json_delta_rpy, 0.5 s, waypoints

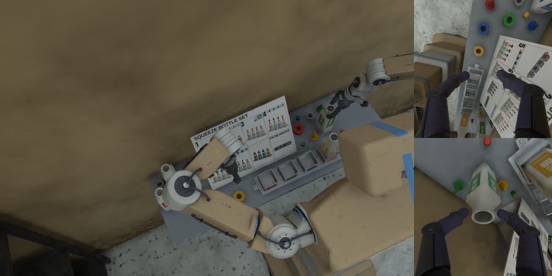R 444 -213 951, 24 24 -94, -71 71 0, 48, tips 0 -32 146, 0 32 147. L 331 303 1059, 0 -1 -100, 96 28 0, 45, tips 0 31 146, 0 -31 146. Base. Camera -113 416 2286, 45 -7 -89, -40 -91 -13

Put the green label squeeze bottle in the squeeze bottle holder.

{"right": {"position": {"x": 0.0, "y": 0.2, "z": -0.3}, "rotation": {"roll": 0.0, "pitch": -0.1, "yaw": 0.0}, "grip": 0.15, "thumb": {"thumb_x": 0.0, "thumb_y": 11.0, "thumb_z": 0.0}, "index": {"index_x": 0.0, "index_y": -10.4, "index_z": 0.0}}, "left": {"position": {"x": 0.1, "y": 0.2, "z": 0.1}, "index": {"index_x": 0.0, "index_y": 0.1, "index_z": 0.0}}}
